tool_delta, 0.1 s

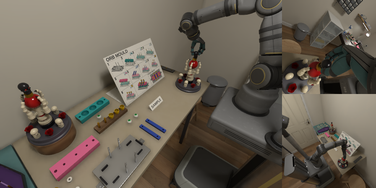R 335 361 825, 0 100 3, 98 -1 22, 26, tips 12 20 105, 20 58 105, 5 59 105. Base. Camera 1400, 0 64 77, 100 0 0

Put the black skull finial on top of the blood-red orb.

R501501502497499569485t503512498i498495498m500494498 B500500500
